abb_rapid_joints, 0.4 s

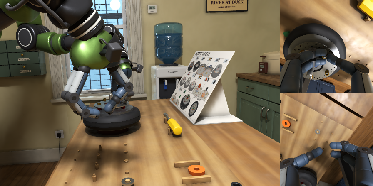R joints 33 -3 107 36 -86 119, 445 -382 169, 0 0 -100, -85 -52 0, 16, tips 0 -17 130, 12 16 131, -12 16 131. L joints -26 5 88 27 -63 135, 487 -27 107, 0 0 -100, 42 -91 0, 0, tips 0 9 129, 12 -7 131, -12 -7 130. Torso joints 837. Base. Camera 486 -800 284, 7 98 -18, 100 -8 -4
T_ROB_R: MoveAbsJ [33.1,-2.6,107.3,35.5,-85.8,118.8], vmax, fine, tool0;
T_ROB_R: g_MoveTo 15.8;
T_ROB_R: Set_thumb [0.0,-17.2,129.6];
T_ROB_R: Set_index [11.5,15.6,130.6];
T_ROB_R: Set_middle [-11.5,15.7,130.8];
T_ROB_L: MoveAbsJ [-26.0,5.5,87.7,27.2,-62.8,134.6], vmax, fine, tool0;
T_ROB_L: g_MoveTo 0.0;
T_ROB_L: Set_thumb [0.0,8.8,129.2];
T_ROB_L: Set_index [11.5,-7.4,130.7];
T_ROB_L: Set_middle [-11.5,-7.0,130.4];
Set_torso [837.4];
Set_base [0.0,0.0,0.0];

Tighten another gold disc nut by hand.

T_ROB_R: MoveAbsJ [33.0,-2.6,107.3,35.5,-85.8,118.9], vmax, fine, tool0;
T_ROB_R: g_MoveTo 16.5;
T_ROB_R: Set_thumb [0.0,-16.7,129.9];
T_ROB_R: Set_index [11.5,15.5,130.7];
T_ROB_R: Set_middle [-11.5,16.0,130.9];
T_ROB_L: MoveAbsJ [-23.1,12.0,79.0,39.3,-85.6,97.3], vmax, fine, tool0;
T_ROB_L: Set_thumb [0.0,1.7,125.2];
T_ROB_L: Set_index [11.5,-2.2,127.7];
T_ROB_L: Set_middle [-11.5,-2.9,127.8];
Set_base [0.2,0.1,0.0];
